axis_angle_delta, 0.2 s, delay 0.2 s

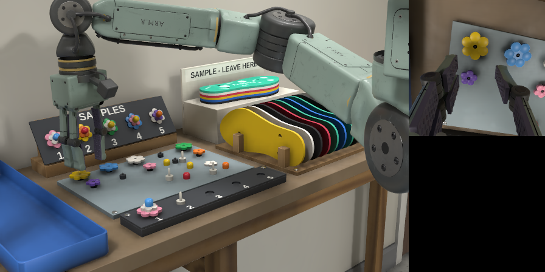R 749 198 54, -1 -1 -100, 23 -97 0, 45. Base. Camera -98 581 357, 76 -58 -29, -61 -79 -3

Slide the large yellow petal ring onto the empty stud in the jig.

position: 2.2 0.7 -0.3; rotation: 0.17 -0.98 0.06 0.8
base: 0.0 0.0 0.0
